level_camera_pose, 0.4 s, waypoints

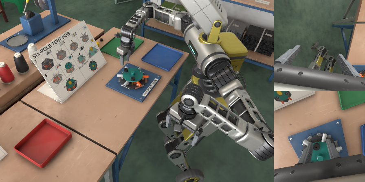R -39 887 1116, -7 100 6, 59 0 81, 40. L 197 757 525, 0 100 0, -73 0 68, 110. Base. Camera 997, 3 71 70, 100 -4 0
R490722529493600506559500581040 L549689381500600500427500568110 B500500500

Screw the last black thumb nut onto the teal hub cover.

R473722563481598511547500588040
